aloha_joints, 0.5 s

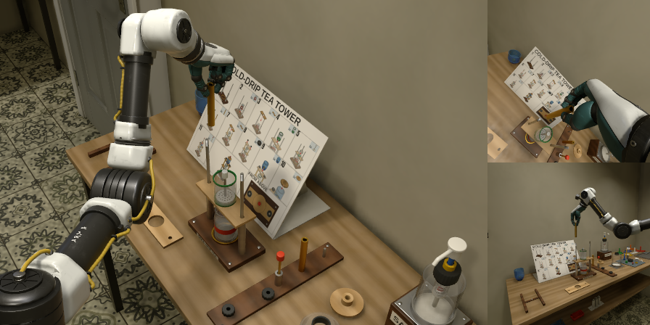R joints 70 9 74 -16 -107 19, 615 -370 423, 2 -4 -100, 80 -60 4, 7, tips 15 35 124, 23 56 125, 6 57 125, -11 43 56, -22 41 51. Torso joints 379. Base. Camera -412 -498 1148, 74 4 -67, 6 -100 0
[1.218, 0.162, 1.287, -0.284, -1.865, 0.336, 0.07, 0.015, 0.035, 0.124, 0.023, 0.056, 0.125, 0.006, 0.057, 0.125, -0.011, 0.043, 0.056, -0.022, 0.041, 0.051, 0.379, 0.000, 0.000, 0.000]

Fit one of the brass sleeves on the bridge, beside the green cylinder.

[1.155, 0.133, 1.318, -0.301, -1.841, 0.363, 0.00, 0.016, 0.052, 0.118, 0.022, 0.048, 0.122, 0.006, 0.048, 0.121, -0.011, 0.043, 0.055, -0.021, 0.041, 0.051, 0.379, 0.000, 0.000, 0.000]
